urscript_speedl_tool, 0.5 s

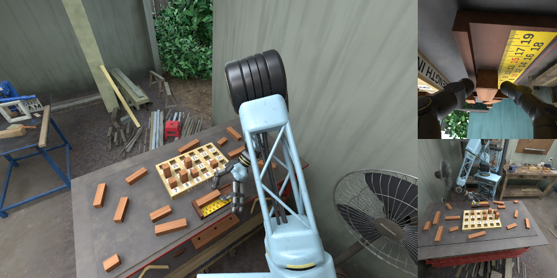R 48 762 505, -60 72 -36, 52 1 -85, 39, tips 0 -32 176, 30 124 157, 0 30 178, -30 124 157. Base. Camera 822, 0 65 76, 100 0 0

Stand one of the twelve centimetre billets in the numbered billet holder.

speedl(in_tool([-0.004, 0.001, 0.003, -0.01, -0.02, 0.02]), a=5)
rq_move(232)
set_thumb([0.000, 0.015, -0.001])
set_index([0.000, 0.002, -0.002])
set_middle([0.000, -0.018, -0.002])
set_ring([0.000, 0.000, 0.000])
set_base([0.000, 0.000, 0.000])
